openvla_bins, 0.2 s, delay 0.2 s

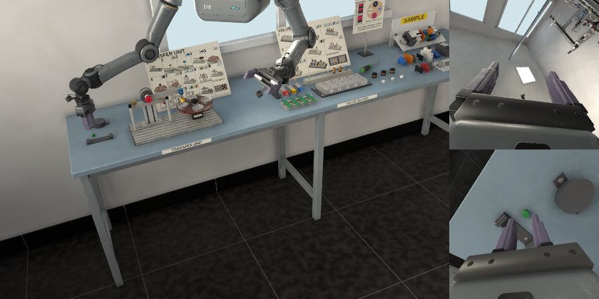R -659 -119 2094, 6 83 56, 23 -55 80, 31. L 124 -249 1591, -49 26 -83, 77 58 -27, 94. Base. Camera 1871, -9 -83 -55

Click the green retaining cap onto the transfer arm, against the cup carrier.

128 129 129 128 129 128 85 128 128 128 128 128 128 255 128 128 128
